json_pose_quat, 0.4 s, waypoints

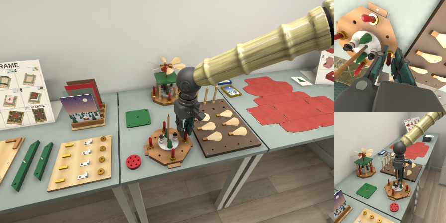R 598 24 74, -1 0 -100, 50 -87 -1, 20. Camera 133 14 575, 74 13 -66, 17 -99 0
{"arm": {"position": [0.598, 0.024, 0.074], "rotation": [0.003, -0.966, -0.259, 0.006], "gripper": 0.020}}

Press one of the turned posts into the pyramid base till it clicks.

{"arm": {"position": [0.613, 0.024, 0.128], "rotation": [0.004, -0.966, -0.259, 0.006]}}
